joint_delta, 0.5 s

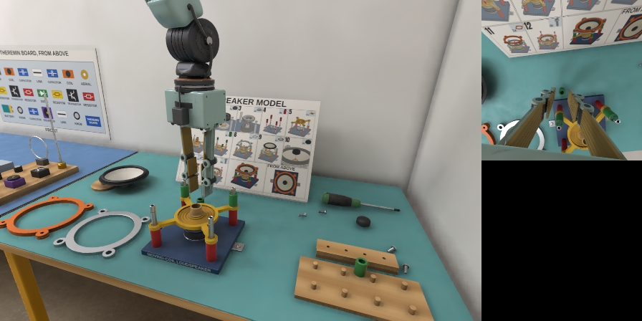R joints 25 33 115 0 32 -9, 648 -285 72, 0 0 -100, -26 -97 0, 36. Torso joints 19. Camera 95 -565 375, 89 27 -36, 30 -95 2

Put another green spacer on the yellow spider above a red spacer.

R501517505499477500500
